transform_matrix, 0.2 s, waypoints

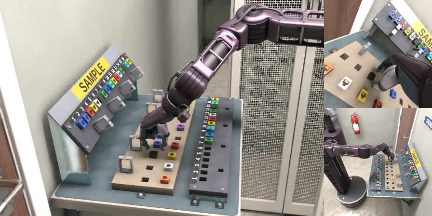R 605 13 52, -1 0 -100, 100 3 -1, 16, tips 12 19 105, 13 59 105, 5 37 62, -8 34 56, -18 33 50. Base. Camera 380 789 597, 22 -85 -47, -97 -23 -5
matrix: -0.029 1.000 -0.006 0.605 1.000 0.029 0.003 0.013 0.003 -0.006 -1.000 0.052; gripper: 0.016; thumb: 0.012 0.019 0.105; index: 0.013 0.059 0.105; middle: 0.005 0.037 0.062; ring: -0.008 0.034 0.056; little: -0.018 0.033 0.050
base: 0.000 0.000 0.000

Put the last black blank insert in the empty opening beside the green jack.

matrix: -0.030 1.000 -0.001 0.608 1.000 0.030 0.005 0.015 0.005 -0.001 -1.000 0.051; thumb: 0.013 0.019 0.104; index: 0.012 0.059 0.105; ring: -0.009 0.034 0.056
